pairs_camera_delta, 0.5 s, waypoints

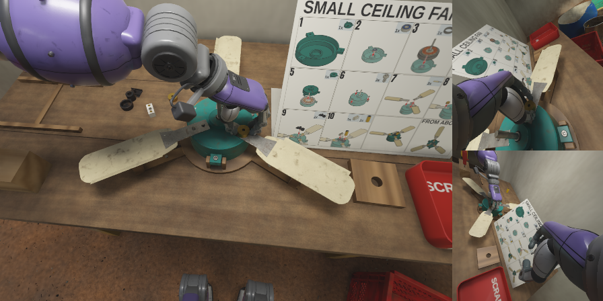R 440 -73 205, 1 48 88, -60 -70 39, 16, tips 17 25 106, 17 69 108, 6 44 74, -10 40 66. L 34 -45 451, -1 48 88, -98 16 -9, 23, tips 15 -29 124, 24 -66 126, 6 -67 125, -10 -40 59. Base. Head 6 61. Camera 468, 0 -48 -88

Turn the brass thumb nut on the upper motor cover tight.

R: position x=+0 y=+0 z=+0 grip=+1 thumb thumb_x=+0 thumb_y=+0 thumb_z=+0 index index_x=+0 index_y=+0 index_z=+0 middle middle_x=+0 middle_y=+0 middle_z=+0 ring ring_x=+0 ring_y=+0 ring_z=+0 | L: position x=+1 y=+0 z=+0 rotation rx=+0.1 ry=-25.6 rz=-47.8 grip=+5 thumb thumb_x=+0 thumb_y=+3 thumb_z=+0 index index_x=+0 index_y=-2 index_z=+0 middle middle_x=+0 middle_y=-1 middle_z=+0 ring ring_x=+0 ring_y=+0 ring_z=+7 | head pan=+0.1 tilt=-0.1
